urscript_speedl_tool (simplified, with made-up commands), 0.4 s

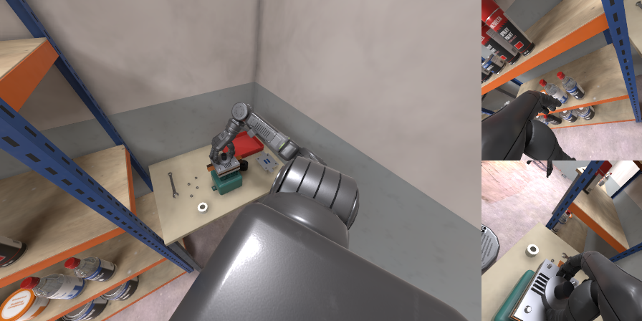R -76 524 491, 0 100 -1, -88 0 -48, 49, tips 15 12 124, 24 76 125, 7 76 125, -10 42 56, -22 41 51. L -395 573 -70, 0 100 0, 80 0 -60, 96, tips 15 12 123, 21 -106 124, 4 -106 125, -13 -107 122, -28 -104 102. Base. Head -58 47. Camera 715, 0 74 68, 100 0 0

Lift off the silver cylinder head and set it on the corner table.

right: speedl(in_tool([-0.001, -0.002, -0.021, 0.00, 0.00, 0.00]), a=5)
right: rq_move(164)
right: set_thumb([0.000, 0.000, 0.000])
right: set_index([0.000, 0.000, 0.000])
right: set_middle([0.000, 0.000, 0.000])
right: set_ring([0.000, 0.000, 0.000])
right: set_little([0.000, 0.000, 0.000])
left: speedl(in_tool([0.000, 0.000, 0.000, 0.00, 0.00, 0.00]), a=5)
left: rq_move(0)
left: set_thumb([0.000, 0.000, 0.000])
left: set_index([0.000, 0.000, 0.000])
left: set_middle([0.000, 0.000, 0.000])
left: set_ring([0.000, 0.000, 0.000])
left: set_little([0.000, 0.000, 0.000])
set_base([0.000, 0.000, 0.000])
set_head([0.00, 0.00])
